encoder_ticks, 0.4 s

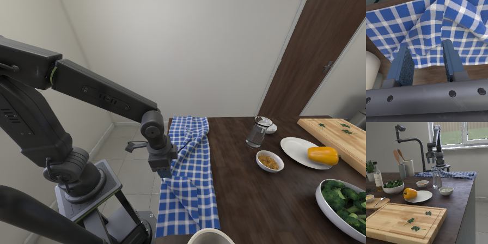R joints 37 -2 127 -1 49 9, 223 -229 119, 8 -7 -99, 71 71 0, 44. Camera 83 -440 492, 59 55 -59, 69 -73 0
2466,2026,3492,2038,2605,2147,44

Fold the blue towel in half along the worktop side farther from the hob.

2449,2107,3421,2015,2690,1952,40
